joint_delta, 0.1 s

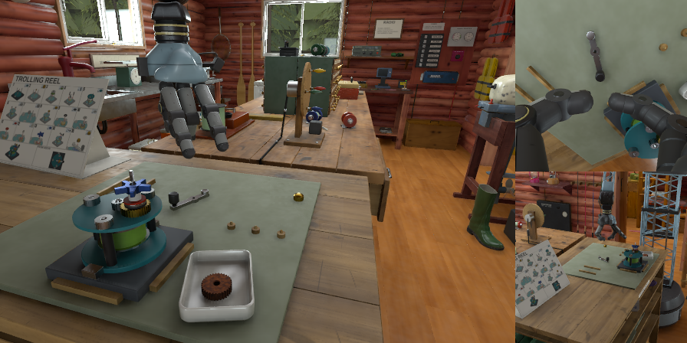R joints 29 76 29 72 -45 43 -122, 838 -171 1066, 0 -1 -100, -73 68 -1, 16, tips 0 -21 158, 30 124 157, 0 19 160, -30 122 160. Torso joints 937. Camera 551 377 1223, 21 -91 -35, -97 -23 1

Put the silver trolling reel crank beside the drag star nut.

R514549525463453509381499t500500499i500500500m500500500r500503497
